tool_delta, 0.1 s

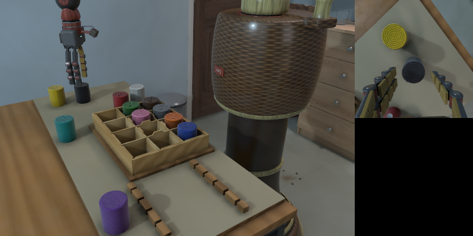R -374 379 1101, 0 100 0, 10 0 99, 74. Base. Camera 1257, 0 45 89, 100 0 0

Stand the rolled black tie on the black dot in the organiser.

R499499516500500500500 B500500500
